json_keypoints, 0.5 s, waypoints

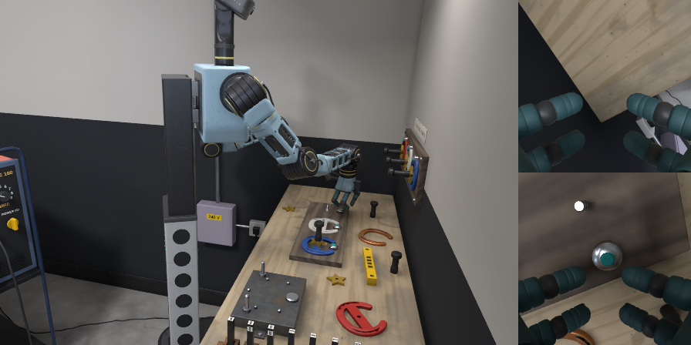R 514 -41 43, 3 1 -100, 80 60 3, 25, tips 19 -21 108, 19 21 108, -19 20 108, -19 -20 108. L 423 278 111, 39 5 -92, -85 -36 -39, 32, tips 19 24 109, 19 -24 109, -19 -25 109, -19 24 109. Base. Camera -154 -1258 609, 24 92 -30, 97 -25 3
{"right": {"points": [510.3, -42.5, 162.5, 496.1, -54.7, 41.8, 532.5, -27.5, 43.4], "thumb": [18.7, -21.1, 107.8], "index": [18.6, 20.6, 108.2], "middle": [-18.6, 19.8, 108.0], "ring": [-18.6, -19.8, 107.6]}, "left": {"points": [375.7, 271.9, 221.0, 401.1, 268.5, 100.9, 445.1, 286.9, 120.8], "thumb": [18.6, 23.9, 108.9], "index": [18.6, -24.0, 109.0], "middle": [-18.6, -24.5, 109.2], "ring": [-18.6, 24.0, 108.8]}, "base": [0.0, 0.0, 0.000]}

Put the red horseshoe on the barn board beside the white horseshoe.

{"right": {"points": [427.9, -145.3, 231.5, 448.3, -159.8, 111.9, 485.7, -136.9, 124.2], "thumb": [18.7, -20.7, 108.7], "index": [18.6, 21.1, 108.9], "middle": [-18.6, 21.1, 108.9], "ring": [-18.6, -21.0, 108.9]}, "left": {"points": [375.1, 271.1, 221.4, 400.5, 267.8, 101.3, 444.5, 286.3, 121.3], "thumb": [18.6, 23.5, 108.8], "index": [18.6, -24.0, 108.9], "middle": [-18.6, -25.0, 109.0], "ring": [-18.6, 24.1, 108.7]}}
